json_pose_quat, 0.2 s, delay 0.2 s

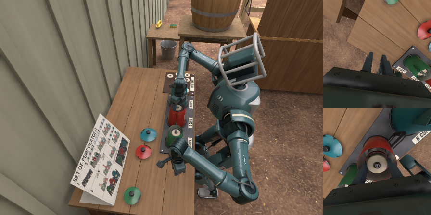R 347 -63 155, 0 1 -100, -58 -81 0, 55. L 331 429 223, 1 0 -100, 36 -93 0, 24. Base. Camera 347 860 1103, 8 -69 -72, -99 -12 0
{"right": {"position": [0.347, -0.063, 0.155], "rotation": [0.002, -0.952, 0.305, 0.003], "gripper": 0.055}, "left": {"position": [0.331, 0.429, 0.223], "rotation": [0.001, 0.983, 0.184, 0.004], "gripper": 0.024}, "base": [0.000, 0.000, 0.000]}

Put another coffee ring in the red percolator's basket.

{"right": {"position": [0.347, -0.063, 0.161], "gripper": 0.070}}
